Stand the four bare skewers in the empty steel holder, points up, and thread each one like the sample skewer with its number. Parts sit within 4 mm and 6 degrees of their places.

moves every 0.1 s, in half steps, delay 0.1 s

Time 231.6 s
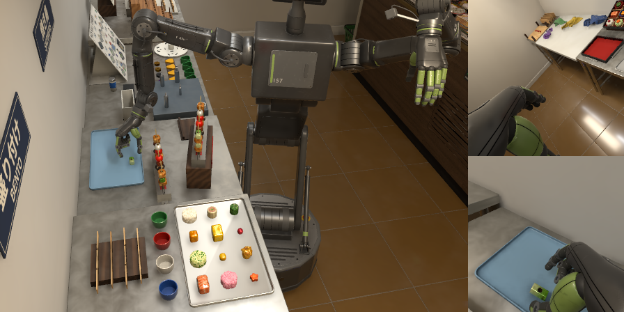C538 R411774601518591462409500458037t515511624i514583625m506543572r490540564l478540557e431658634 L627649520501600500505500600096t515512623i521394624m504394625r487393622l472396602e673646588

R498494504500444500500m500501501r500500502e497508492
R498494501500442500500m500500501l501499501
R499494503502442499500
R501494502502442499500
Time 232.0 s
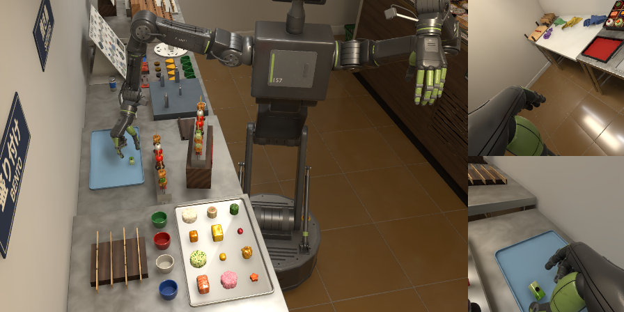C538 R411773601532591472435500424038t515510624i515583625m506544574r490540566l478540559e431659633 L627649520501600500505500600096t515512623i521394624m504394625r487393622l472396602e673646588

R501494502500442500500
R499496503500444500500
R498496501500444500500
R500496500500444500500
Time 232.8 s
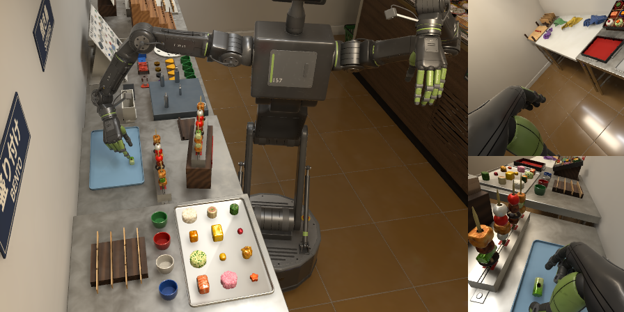C538 R410772602542591503508500400038t515510624i515583625m506543574r490540566l479539559e429670633 L627649520501600500505500600096t515512623i521394624m504394625r487393622l472396602e673646588

R501496502500482500500
hold
R504498502500498500500
hold
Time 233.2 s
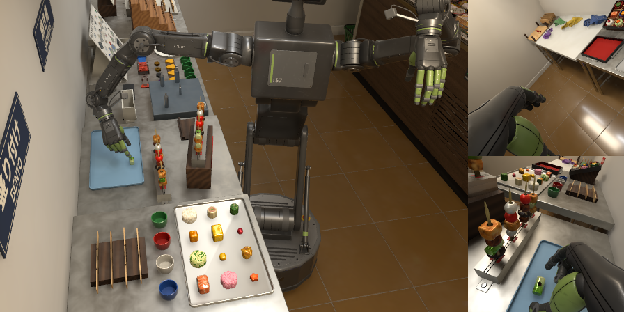C538 R410772603542591508519500402038t515510624i515583625m506543574r490540566l479539559e428673634 L627649520501600500505500600096t515512623i521394624m504394625r487393622l472396602e673646588

hold
R505512497500496500500t500505500i500495500
R508526490500492500500
R508536490500492500500i500495500
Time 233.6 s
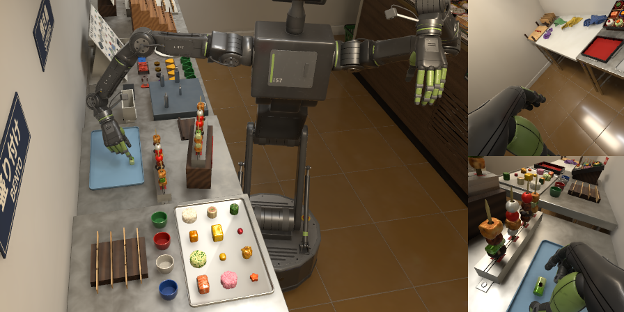C538 R411774602542590510522500402034t515513624i515580625m506543574r490540566l479539559e428674634 L627649520501600500505500600096t515512623i521394624m504394625r487393622l472396602e673646588

R507536493500494500500t500504500i500495500
R505530497i500495500
R502520499499500503500t500504500i500495500
R501508502499500503500t500504500i500495500
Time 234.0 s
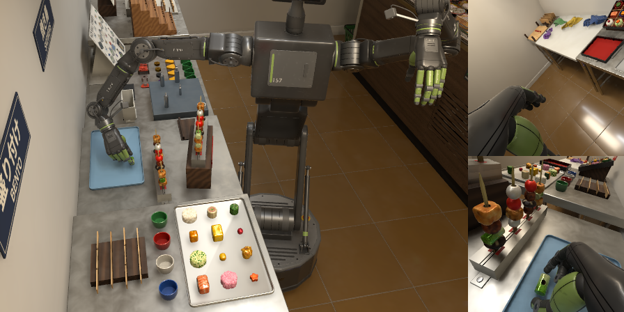C538 R411781600541590511526500403027t515517624i515574625m506543574r490540566l479539559e428684639 L627649520501600500505500600096t515512623i521394624m504394625r487393622l472396602e673646588

R501500502t500504500i500495500
Rt500504500i500495500
Rt500504500i500495500
Rt500504500i500495500
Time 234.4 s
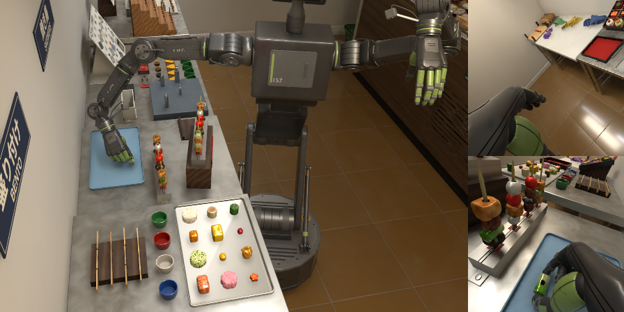C538 R411782600541591511526500403019t515522624i515569626m506543574r490540566l479539559e428686640 L627649520501600500505500600096t515512623i521394624m504394625r487393622l472396602e673646588

Rt500504500i500494500
R503494501t500503499i501496499m500500499r500500499
Rt500504499i501496498m500500497r500500497l500500498
R502492503
R502488503i500497499m500500497r500500497l500500497
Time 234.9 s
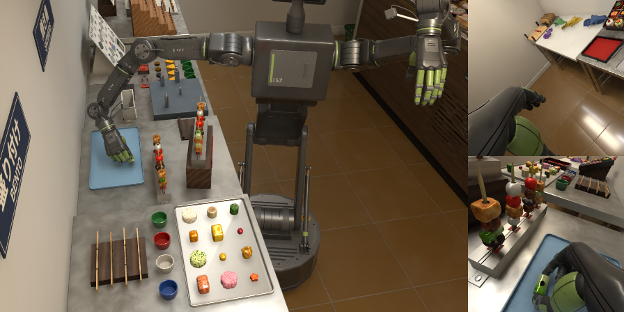C538 R411782600541591511526500403017t515523624i515566625m506543573r490540565l479539559e428685639 L627649520501600500505500600096t515512623i521394624m504394625r487393622l472396602e673646588

R503468501m500500497r500501498l500501498
R507446493
R522432472
R538428452r500501499l501500499
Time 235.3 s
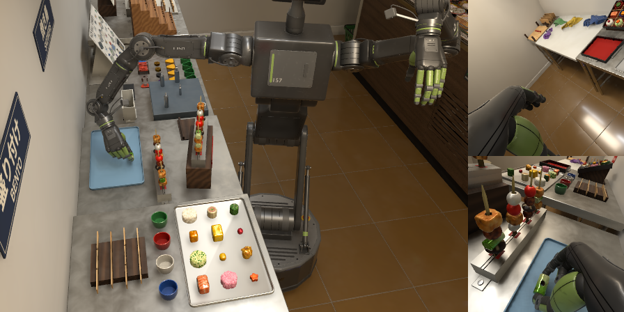C538 R412776600541591511526500403017t515523624i515567625m507544569r490541562l478540556e428677635 L627649520501600500505500600096t515512623i521394624m504394625r487393622l472396602e673646588

R549430435499502498500e518422458
R555436429
R555440427500502500500
R555438427500502500500
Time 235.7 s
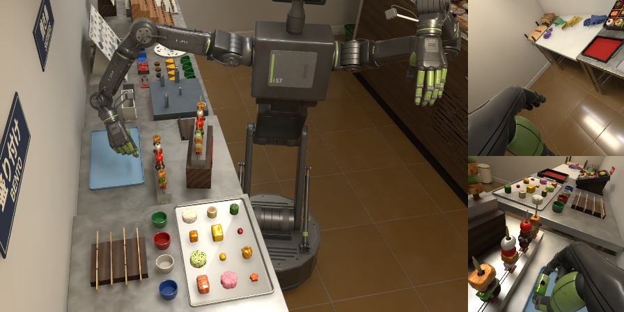C538 R421762587541591511525500403017t515523624i515567625m507543569r490541561l479540555e431661627 L627649520501600500505500600096t515512623i521394624m504394625r487393622l472396602e673646588

R555436427500502500500
R557436426
R557438426497504499500
R555440429
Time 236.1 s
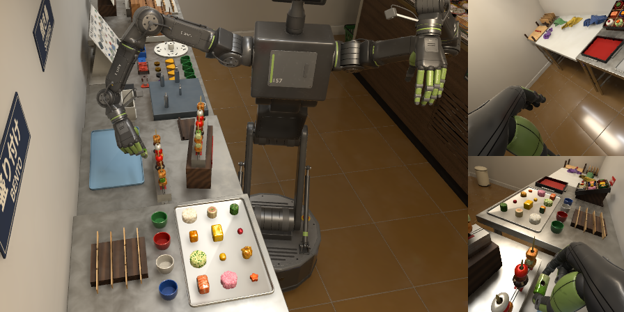C538 R432749571541591511523501403017t515523624i515567625m507543569r490541561l479540555e437648621 L627649520501600500505500600096t515512623i521394624m504394625r487393622l472396602e673646588

R545448440500502500500e530462469
R535460454500502500500e527472471
R520478475
hold
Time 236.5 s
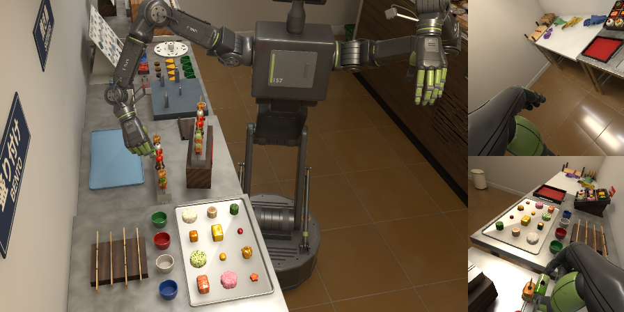C538 R442739557541591510521501402017t515523624i515567625m507543569r490541561l479540555e443640615 L627649520501600500505500600096t515512623i521394624m504394625r487393622l472396602e673646588

hold
hold
hold
hold
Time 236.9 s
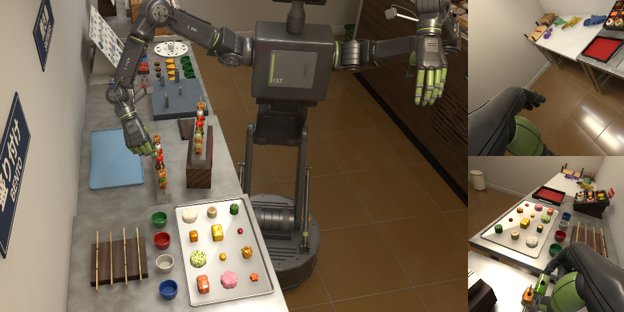C538 R443738556541591509521500402017t515523624i515567625m507543569r490541561l479540555e444639615 L627649520501600500505500600096t515512623i521394624m504394625r487393622l472396602e673646588

R521504503500498500500
R535508503500496500500
R528512503
R511514502
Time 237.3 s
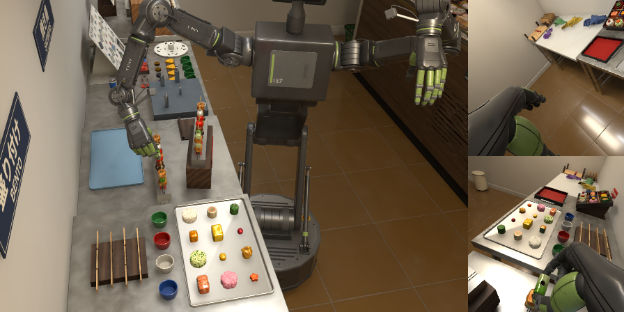C538 R446739557541590510522500403017t515523624i515567625m507543569r490541561l479540555e444639615 L627649520501600500505500600096t515512623i521394624m504394625r487393622l472396602e673646588

R504522502
R501530502
R499544503
R499552503
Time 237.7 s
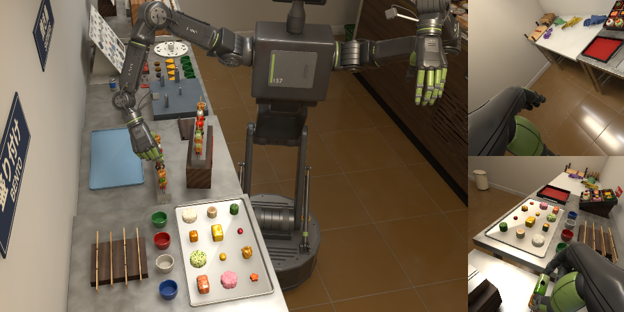C538 R448744557541590510523500403017t515523624i515567625m507543569r490541561l479540555e442643614 L627649520501600500505500600096t515512623i521394624m504394625r487393622l472396602e673646588

R502548503
R501536502
R501518502
hold
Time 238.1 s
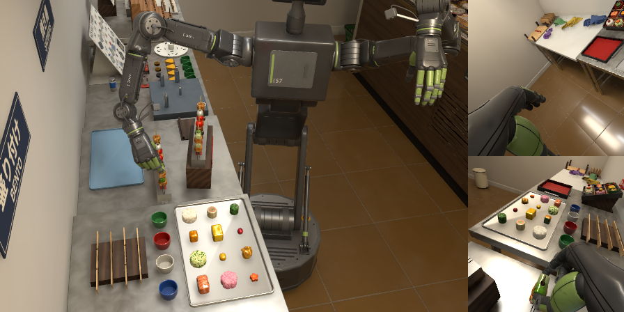C538 R447754557542590510523500403017t515523624i515567625m507543569r490541561l479540555e438651613 L627649520501600500505500600096t515512623i521394624m504394625r487393622l472396602e673646588

hold
hold
Rt501504499
Rt501503500i500497500
R501498502t500501500i500499500
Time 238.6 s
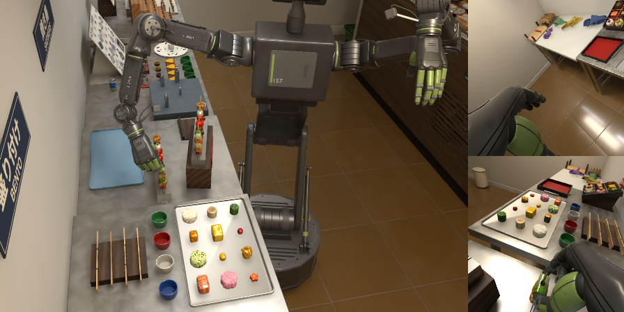C538 R447755557541591510523500403017t515523624i515567625m507543569r490541561l479540555e438652613 L627649520501600500505500600096t515512623i521394624m504394625r487393622l472396602e673646588

Rt499499500i500501500
Rt499497500i500503500
R502492503t500495500i500505500
R502468503t500488500i500514500m500500502r500500502l500500502
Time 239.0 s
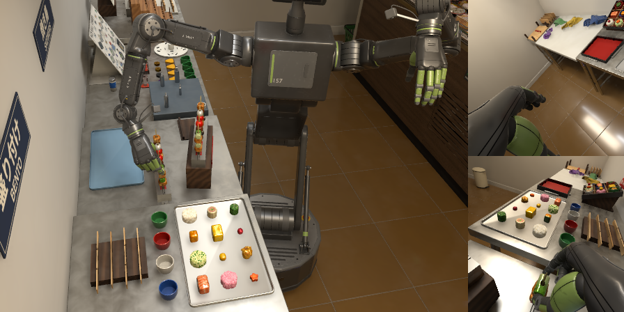C538 R447755557541591510523500403019t515522624i515569625m507543569r490541561l479540555e438652613 L627649520501600500505500600096t515512623i521394624m504394625r487393622l472396602e673646588

R503438501t500490500m500499503
R503410501t500494500m500500504r500500502
R498394501m500500503r500500502l500500502e545424504
R488388500m500501502e546430506
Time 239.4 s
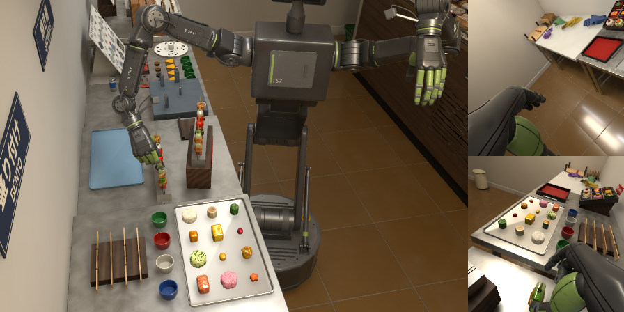C538 R447744557541591510523500403036t515511624i515582625m506543572r490541563l479540557e442643615 L627649520501600500505500600096t515512623i521394624m504394625r487393622l472396602e673646588

R479392497r500500502e530450521
R475410495m500500501r500499501l500499501e512472533
R476434496r500499501e503486524
R486464500e504494510
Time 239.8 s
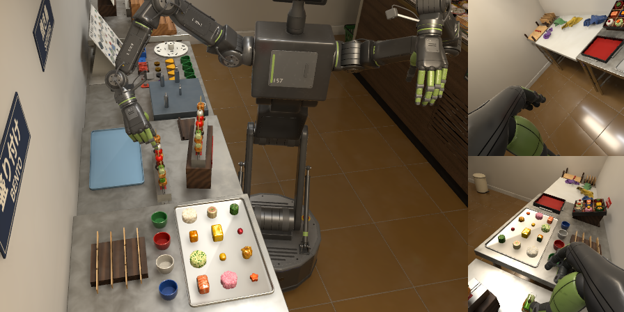C538 R444722556541591509523500403037t515511624i515582625m506544574r490541565l478540558e448631620 L628649520500600500505500600096t515512623i521394624m504394625r487393622l472396602e673646588

R496486500l501500501e503498501
hold
hold
hold
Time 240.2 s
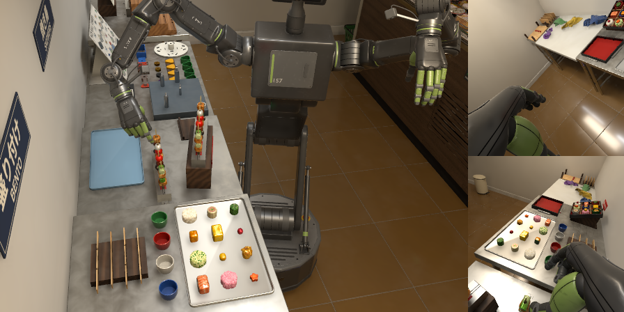C538 R441718555541590510523500403037t515511624i515582625m506543574r490540566l479539560e449630621 L627649520501600500505500600096t515512623i521394624m504394625r487393622l472396602e673646588

hold
hold
R500500504
hold
hold
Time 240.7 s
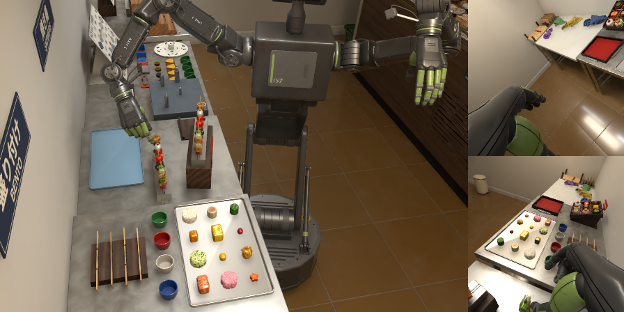C538 R441718556541590510523500403037t515511624i515582625m506543574r490540566l479539560e449630621 L627649520501600500505500600096t515512623i521394624m504394625r487393622l472396602e673646588

hold
hold
hold
hold
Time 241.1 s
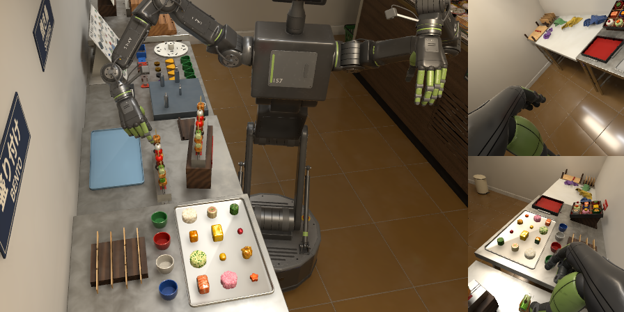C538 R441718556541590510523500403037t515511624i515582625m506543574r490540566l479539560e449630621 L627649520501600500505500600096t515512623i521394624m504394625r487393622l472396602e673646588

hold
hold
hold
hold
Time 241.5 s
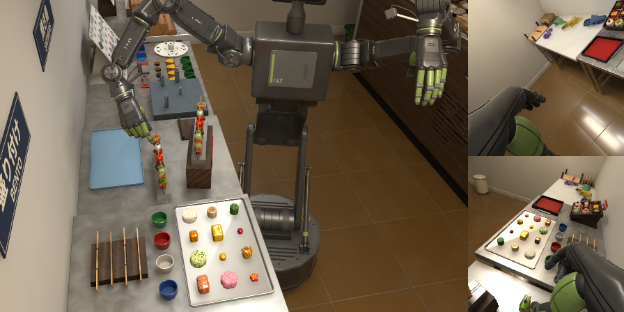C538 R441718556541590510523500403037t515511624i515582625m506543574r490540566l479539560e449630621 L627649520501600500505500600096t515512623i521394624m504394625r487393622l472396602e673646588

done
